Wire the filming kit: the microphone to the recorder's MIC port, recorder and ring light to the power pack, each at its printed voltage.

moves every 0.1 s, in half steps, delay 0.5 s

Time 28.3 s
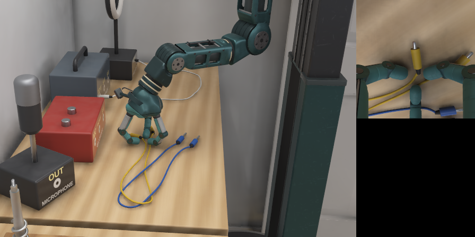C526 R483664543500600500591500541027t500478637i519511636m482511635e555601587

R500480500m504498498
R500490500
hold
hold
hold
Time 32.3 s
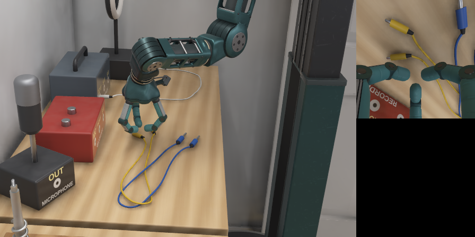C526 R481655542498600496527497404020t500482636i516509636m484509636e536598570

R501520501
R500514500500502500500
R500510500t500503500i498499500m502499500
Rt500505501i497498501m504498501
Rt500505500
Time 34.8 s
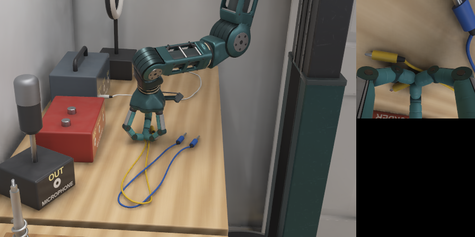C526 R483664546492599489493488401001t500490635i506504631m491505635e539599575

R495460578500486531500
R493466585504486530500
R494474589509486527500
R491482595517486523500
R491488600521488519500
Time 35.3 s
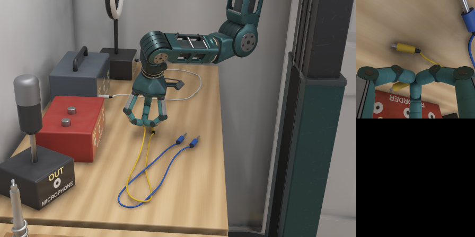C526 R482654553483597486500486401003t500490636i509505633m491505637e545600580

R488494603522488512500
R489502600523490506500
R484508599523490498500i500500501
R482512596521488490500
R476514596517488486500
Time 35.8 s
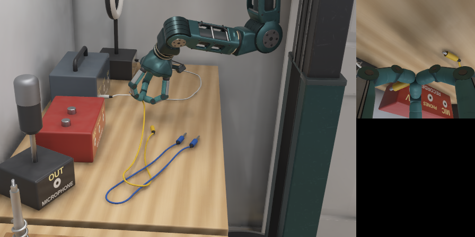C526 R479647577463592489516495401003t500490636i509505633m491505637e563600590

R474518594513488482500m505497497
R469522591509488478500t500503498
R465524587505486473500i501500500m504498497
R462526581499486470500t500503499
R459526573498486472500i501501501m504498498
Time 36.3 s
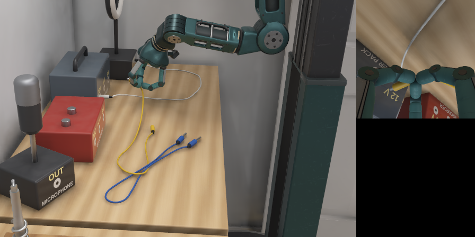C526 R475648603464593502527512405003t500490636i509505634m491505637e568600586

R468520553499488479500
R478512532499492487500
R493504513
Ri501501501m503498498
Rt500502499
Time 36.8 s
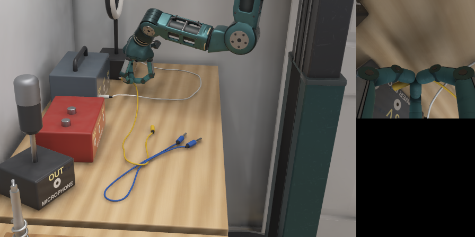C526 R467654625485599502541508409004t500490637i509505634m491505637e548601587

hold
hold
R496500496500498500500t500505497i497498498m506496496
R492498489500496500500
R489496486500494500500
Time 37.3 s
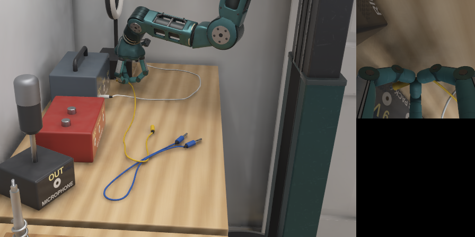C526 R464657631493600500546504411005t500490637i510506636m491505638e537599592

R487496487500494500500
R486498491
R486498497
R487498501
R487498501
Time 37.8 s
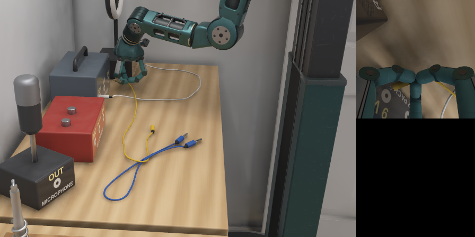C526 R462657630493600500547504412003t500491637i508505634m491505638e537599591

R489498500
R487494501
R483494503
R479496501
R476496501
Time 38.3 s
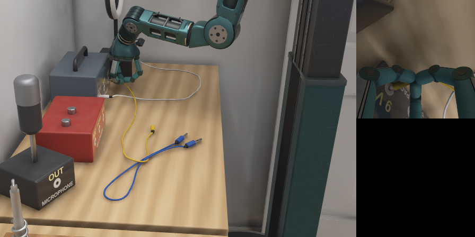C526 R459656629493600500549503413002t500491637i508505634m491505638e534599592

R475496502
R477496502
R482498501
hold
hold
